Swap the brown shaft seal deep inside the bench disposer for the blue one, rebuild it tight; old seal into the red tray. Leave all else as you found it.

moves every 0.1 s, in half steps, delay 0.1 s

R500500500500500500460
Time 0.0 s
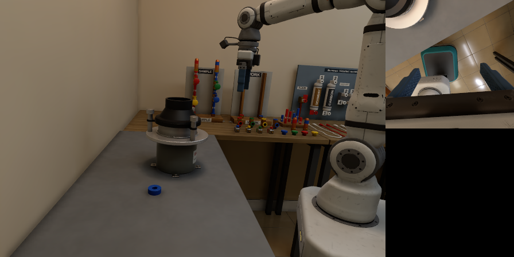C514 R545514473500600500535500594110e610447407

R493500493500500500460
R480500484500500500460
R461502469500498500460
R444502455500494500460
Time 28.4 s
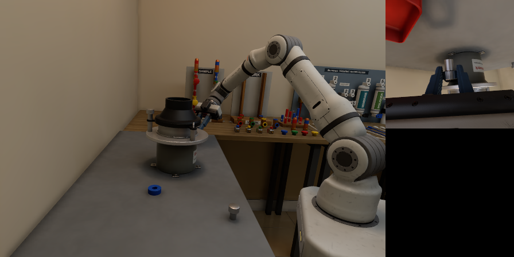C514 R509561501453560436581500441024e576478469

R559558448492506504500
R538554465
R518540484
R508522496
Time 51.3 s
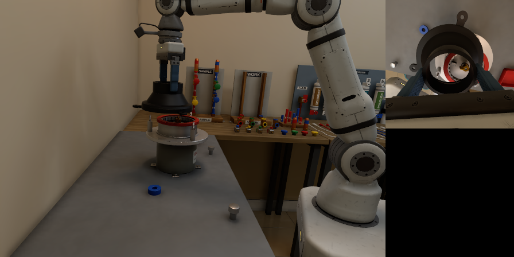C514 R478515433500600501460500592088e568457413

R445540385
R446548388
R448558392
R450564396
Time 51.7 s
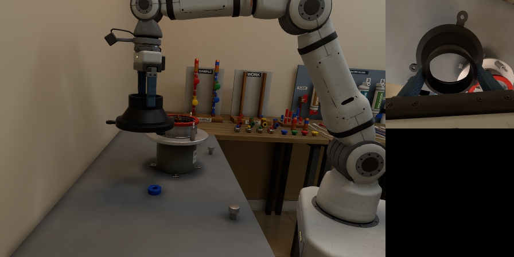C514 R466524408500600500460500592088e558463405

R453574402
R454582408
R459596419
R465602430
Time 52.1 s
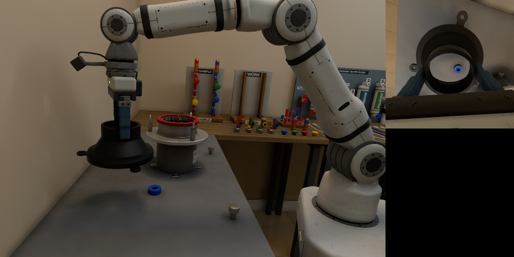C514 R457538390500600500460500592088e549469399

R476602450
R485592465
R492570483
R497548493
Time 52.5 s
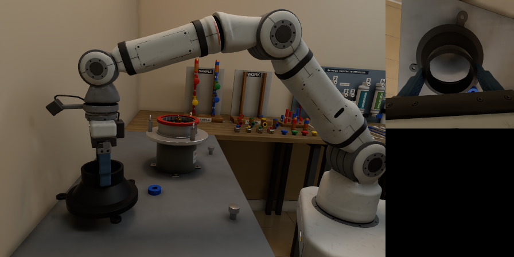C514 R451562377500600500460500592088e539479393

R500530500
R500522500
R500512500
hold
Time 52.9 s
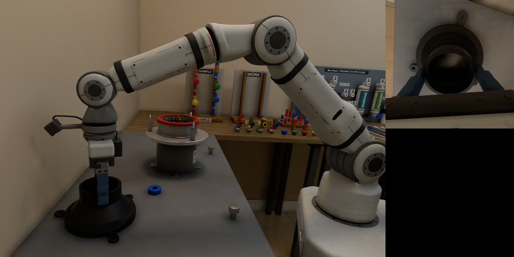C514 R451568377500600500460500592088e538480392

hold
R500504500500500500516
hold
hold
R500498500
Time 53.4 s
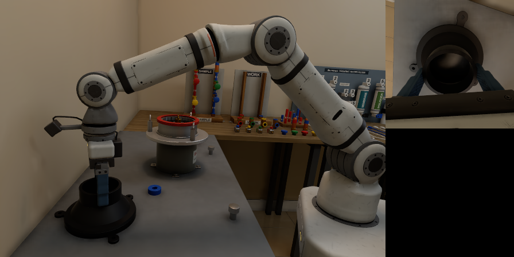C514 R451568377500600500460500592092e538480392

R500476500
R500456500
R502434504
R508420513500502500500
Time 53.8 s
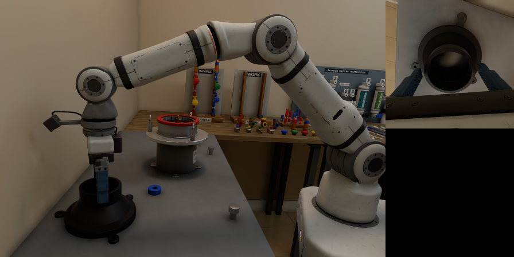C514 R451564377500600500460500592104e539479393

R521414543500508500500
R538420576500516500500
R548432600500522500500
R554446609501526498500
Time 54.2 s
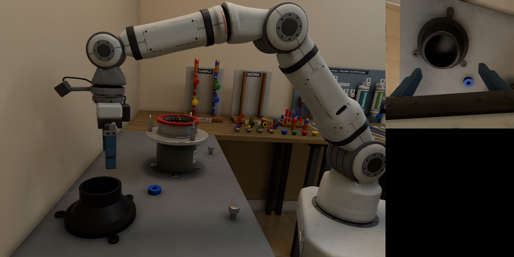C514 R455547386499600500466500594104e546472397

R558456614501528498500
R558462617500528500500
R560464618500526500500
R560468618501526498500
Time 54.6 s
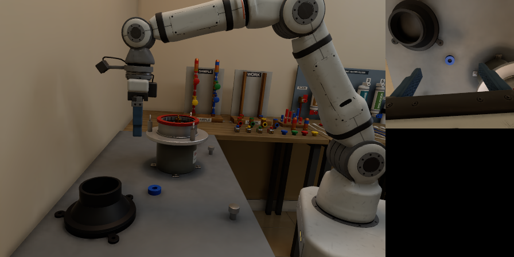C514 R467537410499600500485500599104e559462407

R559472620501528498500
R559476620501528498500
R557478616500524500500
R554480609500520500500
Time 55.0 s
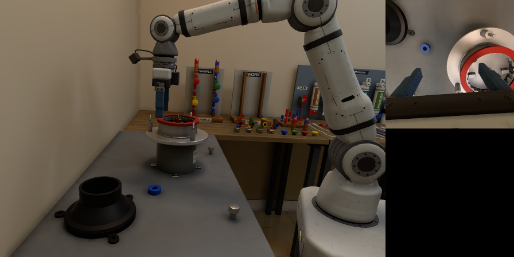C514 R480531435500600500505500600104e569457415

R542484587501512498500
R528490558501506498500
R512496528
hold
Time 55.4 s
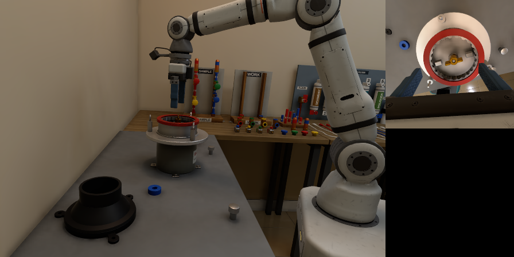C514 R489527454500600499515501599104e574455420

hold
R500500500
R500500500500504500468
R500508500500518500500
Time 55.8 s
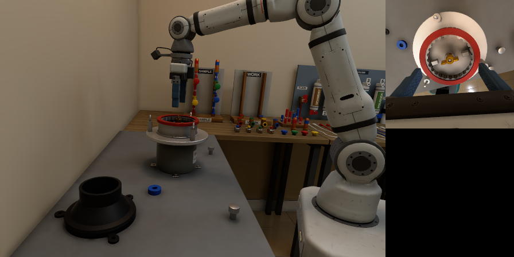C514 R490527455500600500516500599104e575455421

R500518500500534500500
R500524500500544500500
R500522500500546500500
R500522500500544500500
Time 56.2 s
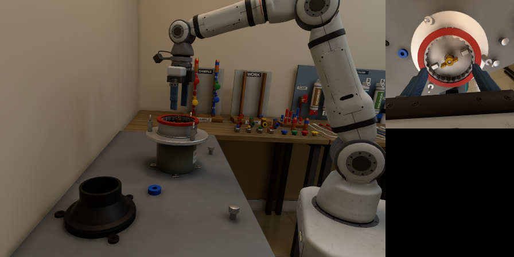C514 R489531455500600500540500591073e574455421

R500522500500544500500
R500522500500544500500
R501524498500542500500
R501530498500526500500
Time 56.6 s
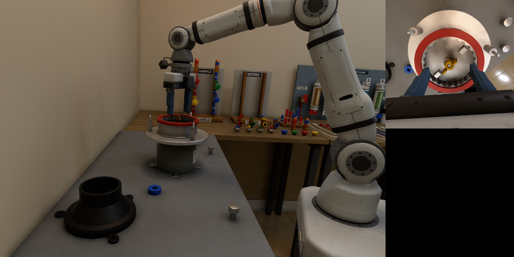C514 R489535455500600500565500576072e573456421

R500534500
R500532500
R500526500
R500514500
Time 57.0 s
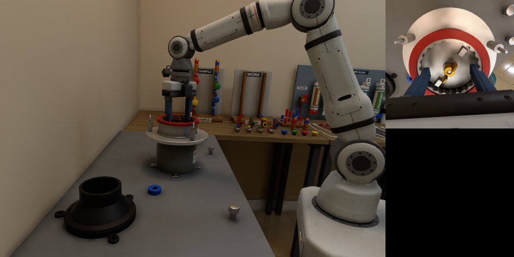C514 R489542455500600500573500568072e572456422

hold
hold
hold
R500498500500500500528
hold
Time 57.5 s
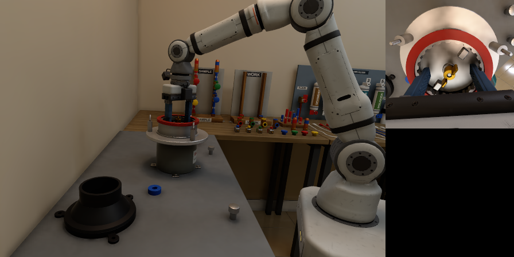C514 R489544455500600500573500568072e571457422

R500498500
R500496500
hold
R500492500
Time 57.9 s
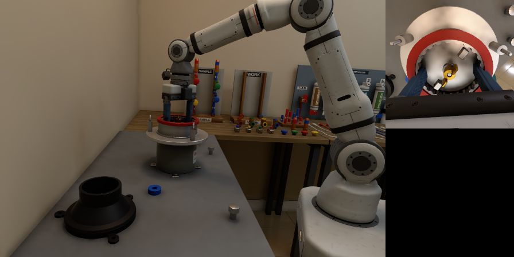C514 R489544455500600500573500568086e571457422

R502476501
R502456501
R500428500
R501410498
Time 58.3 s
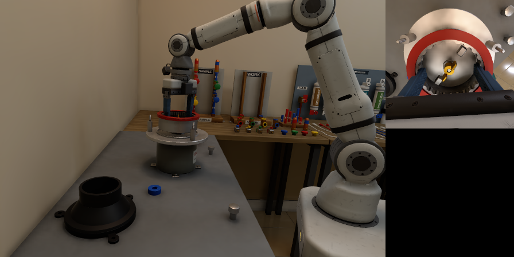C514 R490538455500600500573500568086e572456422

R504408491
R512418479
R527436446
R546456415
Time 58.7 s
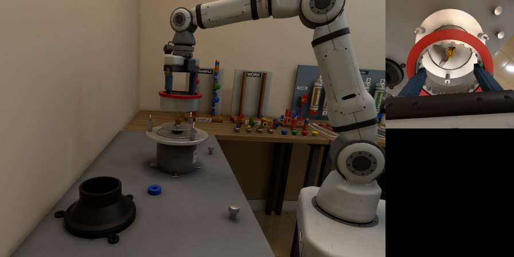C514 R491520452500600500573500568087e577454419

R558480394
R559500388
R558522390
R556540393
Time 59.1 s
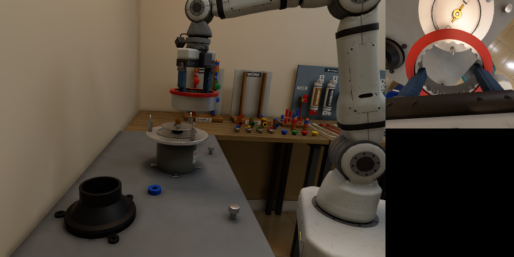C514 R503518430500600500573500568087e591449411

R550566408
R541588426
R524608454
R511620476
